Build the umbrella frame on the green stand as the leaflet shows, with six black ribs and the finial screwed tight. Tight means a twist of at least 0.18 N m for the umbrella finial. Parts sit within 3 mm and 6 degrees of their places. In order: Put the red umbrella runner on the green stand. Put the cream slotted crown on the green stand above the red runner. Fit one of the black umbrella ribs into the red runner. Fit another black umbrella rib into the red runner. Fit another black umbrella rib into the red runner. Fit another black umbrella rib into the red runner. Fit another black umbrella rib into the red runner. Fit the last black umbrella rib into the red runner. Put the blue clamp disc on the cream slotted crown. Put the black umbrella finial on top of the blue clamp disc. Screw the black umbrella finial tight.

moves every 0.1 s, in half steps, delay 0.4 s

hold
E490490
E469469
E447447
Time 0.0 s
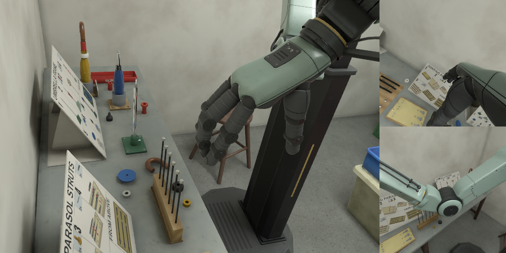C534 R530571344500600500404500472116t519487648i527625649m505626650r484626645e567565426

E440440
E455455
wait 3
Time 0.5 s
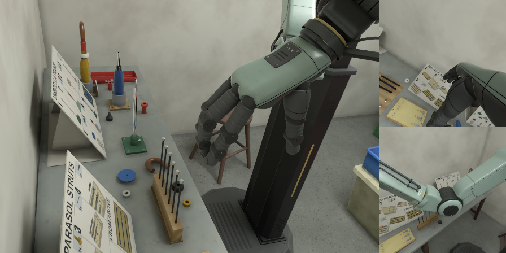C534 R530571344500600500404500472116t519487648i527625649m505626650r484626645e567565426

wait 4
Ri499500500m500494500r500499500
Ri496500500m500466495r500479501
Ri494500500m501437471r500444487
Ri494500499m502439450r502427452
Rm503464448r503449440
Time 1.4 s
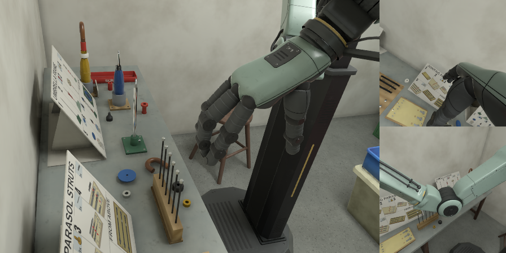C534 R530571344500600500404500472116t519487648i527625649m505626650r484626645e567565426

Rr503479454
Rr501497481
Rm500499496r500499492
Rr500500495
R500508500e500510500
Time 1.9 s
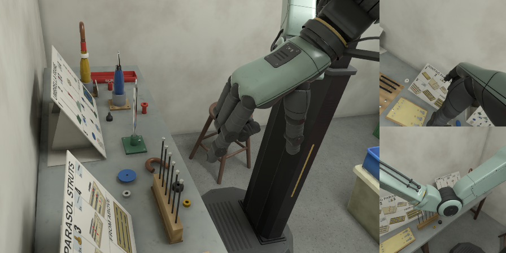C534 R530571344500600500404500472081t519487647i520621650m507554597r486549594e567565426

R500526500e500526500
R500540500e500540500
R500544500e500544500
R500540500e500542500
R499528502e500530500
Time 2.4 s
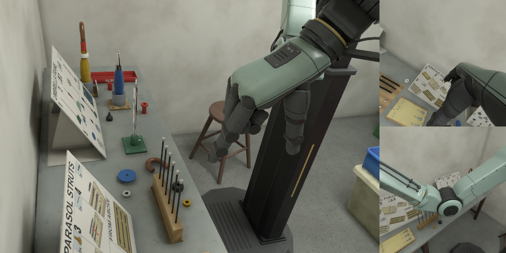C534 R530573344500600500404500472080t519487647i520620650m508552589r487548580e567568426

hold
hold
R500500500
hold
hold
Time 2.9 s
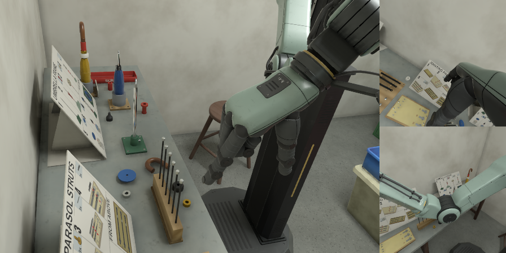C534 R530583344500600500404500472080t519487647i520620650m508552589r487548580e567577426

R488514528494500500500t500502501i499500500
R473530559487502501500t500505501i499496500
R462542581486504498500t500508501i500493500
R458544588485502496500t500511501i500491500
R458544590487502496500t500510500i500491499
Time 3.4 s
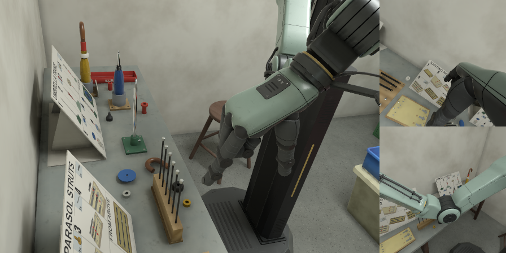C534 R530583345500600499404500472080t519487647i520620650m508552589r487548580e566579428

R459544590488504497500t500507499i500490499
R461542593489506495500t500505499i500490500
R460540595490506493500t500507500i500490500
R462538595492506491500t500509500i500489500
R466536596492506491500t500511500i500489500
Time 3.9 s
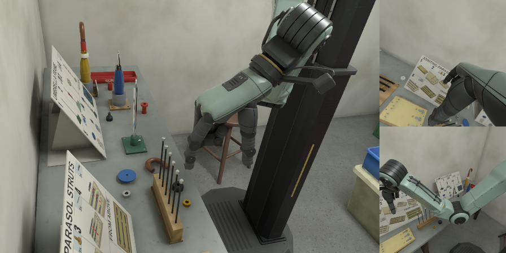C534 R519594367502599485403498475060t520501649i520607650m508552589r487548580e562598451

R468534597495508490500t500510500i500495500
R468532597495510490500t500510500i500496500
R469530599495510490500t500510500i500497500
R471528600495510490500t500505499i500492499m500500499r500501499
R473526600497510489500t500499500i500499500m500500501
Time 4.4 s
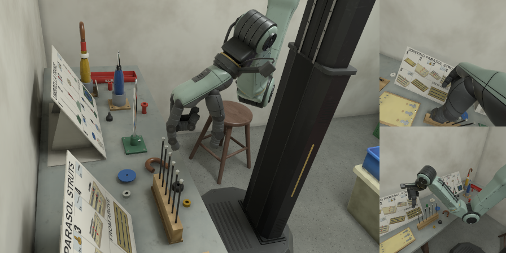C534 R510605393508597475402503480040t520512649i520591650m508552589r487548580e561610475

R475526601497510489500t499500500m500500501
R475526601496510491500t500502500i500499500
R475524601496510491500t501514498i501486498m500500497r500500498
R478524600497510489500t500501500i499500500m500501500r500500501
R478524598496510491500t500499500
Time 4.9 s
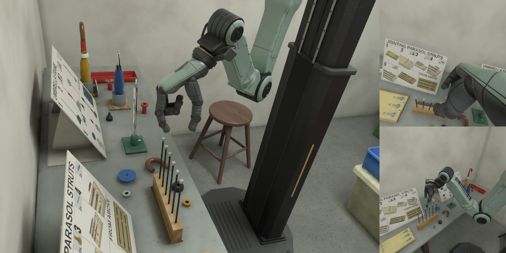C534 R502612420515594469401512489030t520521649i520587650m508552589r487549579e566614495

R479524596496510491500i499508501
R481522594496510493500m500500501
R482524593496510493500
R480526592496510493500
R480526592495510494500
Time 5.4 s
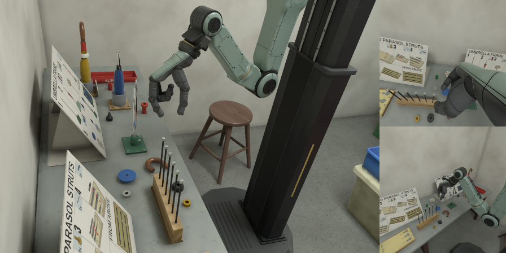C534 R496619447521590462402522497026t519525648i520586650m508553589r487549580e575615505

R480528592497510497500
R480530592497512497500
R482532593494512498500
R481534594494512500500
R481538596493514502500
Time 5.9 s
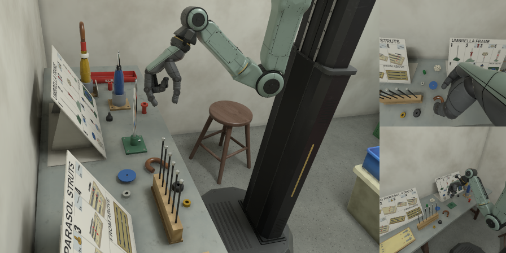C534 R491625473523586455404528504027t519524648i520588650m508553590r487549580e580615505

R480540598494518505500
R481542596494520507500
R481546594493520509500
R483548595492522512500
R483550595492524514500
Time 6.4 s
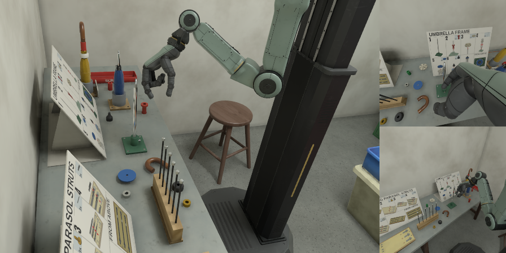C534 R485634499517582446405529514027t520524648i520588650m508553590r487549580e580615504

R484552591492526514500
R485554589493530517500
R488554584494530519500
R490554578494530519500
R490554572494532519500
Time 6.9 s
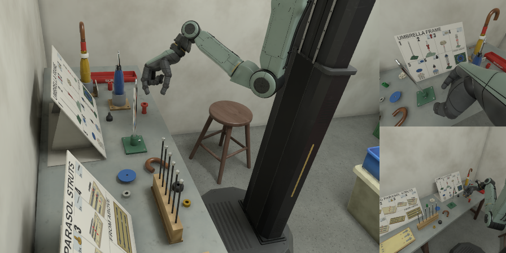C534 R480647525497577437407521530027t520524648i520588650m508553590r487549580e578615504

R489554566494532521500
R490552557494528519500
R490548549497526518500
R490544535498522514500
R491536518499516510500
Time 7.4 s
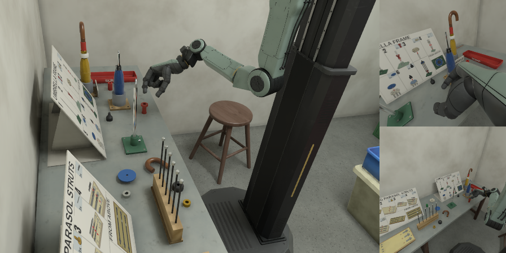C534 R475661547465568436416509554027t520524648i520588650m508553590r487549580e577615504

R494520507
hold
hold
hold
hold
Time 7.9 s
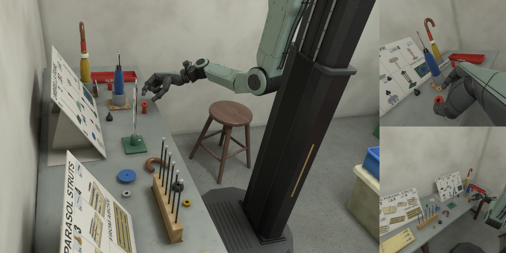C534 R472672557445560442427500569027t520524648i520588650m508553590r487549580e576615506

R493524490500502500500
R487548482
R485552479
R488544484
R495526490
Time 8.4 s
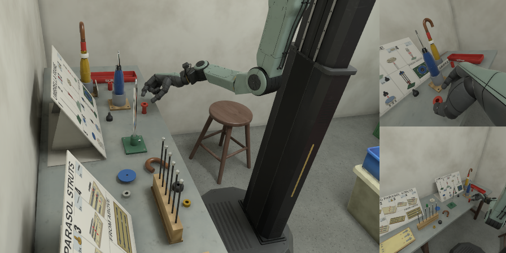C534 R471674556444560443428500569027t520524648i520588650m508553590r487549580e576615506

hold
hold
R500498500
hold
hold
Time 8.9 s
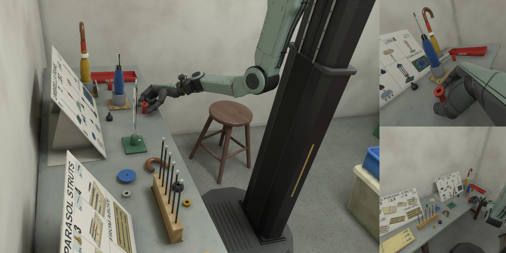C534 R469683553444560443428500570027t520524648i520588650m508553590r487549580e575615507

hold
R498502499498500499500t500503500i500497500
R496506499t500505500i500495500
hold
Rt500504500i500495500
Rt500503500i501495500
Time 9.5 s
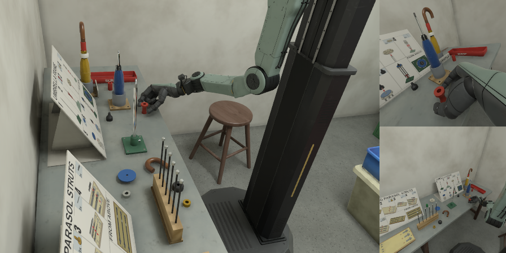C534 R469683553444560442428500570027t520524648i520587650m508553590r487549580e574615507

Rt500503500i501495500
Rt500503500i501495500
Rt500503500i500495500
Rt500503500i500495500
R500494500t500503500i500495500
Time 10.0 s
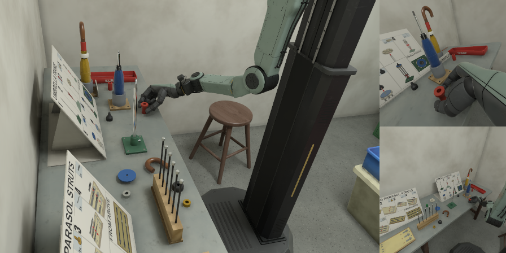C534 R469684553444560442428501570017t520531648i521580650m508553590r487549580e574615508

R500468500t499504500i500495500
R501438496499498502500i500495500
R499420483499490502500t500504500i501495500
R495412467499482502500t501504499i501495498m500500499r500500499
R492412454499476502500t502510497i502490496m500499496r500500496
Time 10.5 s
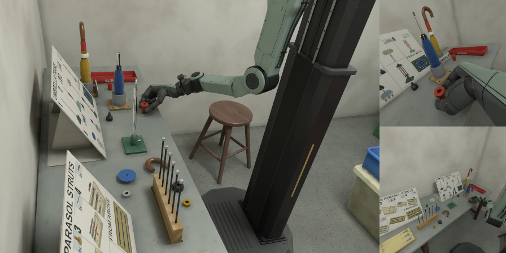C534 R468681553444560442428501570009t520535648i521573650m508553590r487549580e575615507

R493414446498472501500t502515495i502486494
R493418444498472499500m500500496r500500496
R494418442498474499500t501515496i502487496m500500496r500500497
R494416440498474501500m500500496r500500497
R495416438498476501500m500500496r500500497
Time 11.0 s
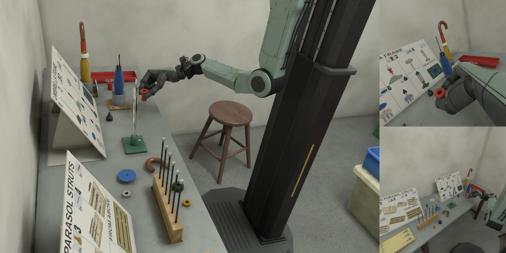C534 R468658543454559434418500557005t520537648i522570649m508552587r487549577e578615503

R495418438499476502500t502514496m500500496r500501497
R495420436499476502500
R495420436498474501500i502486495m500500496r500501497
R495420436498474501500
R494426440498474499500m500501497r500501497
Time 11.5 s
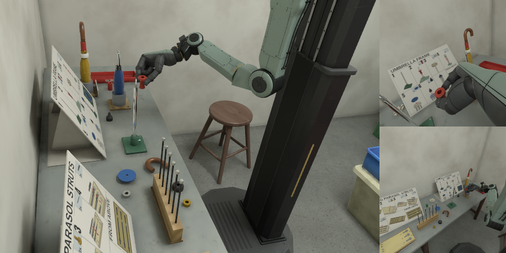C534 R467635526470560426407500537005t519537648i522570650m508553581r487549572e578615504

R495436444498476499500
R495454453500482500500
R497472462500488500500
R498486477
Rt502511497i502489496m500501499r500501499
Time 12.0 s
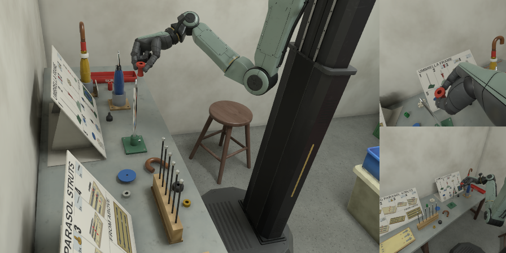C534 R467615509487560421401500516005t519537648i521570650m508553576r487551568e572615508

Rt501507499i501493498
Rt502505499i501495499
Rt501506499m500500501r500500501
hold
Rm500499501
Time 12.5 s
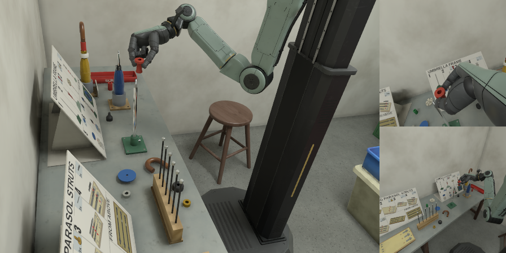C534 R467611504491560420401500511006t520537648i522570650m508554576r487552567e570615509

hold
R499500496
R496500476496498499500
R494502457494498498500
R494502450494500498500
R494502457i501493497
